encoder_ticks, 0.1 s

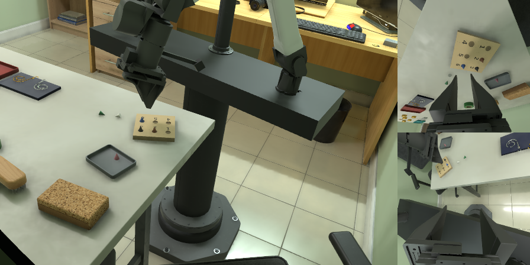R joints 62 -61 148 56 99 -120, 207 -162 184, 42 45 -79, 9 -89 -46, 75. L joints 32 27 95 38 91 1, 418 80 69, 30 -16 -94, 50 86 1, 30. Camera 998 587 508, -71 -43 -56, -58 81 11
2755,1356,3735,2680,3178,683,75,2410,2357,3134,2477,3085,2063,30

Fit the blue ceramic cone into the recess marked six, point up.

2755,1356,3735,2680,3178,683,75,2413,2204,3318,2310,3086,2065,30
